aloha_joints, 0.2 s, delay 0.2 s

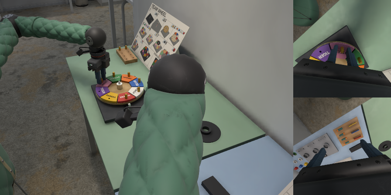R joints 119 58 -91 119 -65 103 -110, 598 -266 287, 0 0 -100, 11 99 0, 110. L joints 122 86 -115 131 96 -94 6, 525 452 69, 0 0 -100, 63 78 0, 28. Torso joints 489. Base. Camera 474 -559 706, 20 77 -60, 97 -26 -1
[2.125, 1.493, -2.002, 2.291, 1.678, -1.634, 0.109, 0.25, 2.080, 1.021, -1.588, 2.080, -1.132, 1.796, -1.923, 1.00, 0.489, 0.000, 0.000, 0.000]

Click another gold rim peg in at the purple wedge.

[2.140, 1.493, -1.974, 2.273, 1.705, -1.667, 0.094, 0.25, 2.080, 1.021, -1.588, 2.081, -1.132, 1.796, -1.923, 1.00, 0.489, 0.000, 0.000, 0.000]
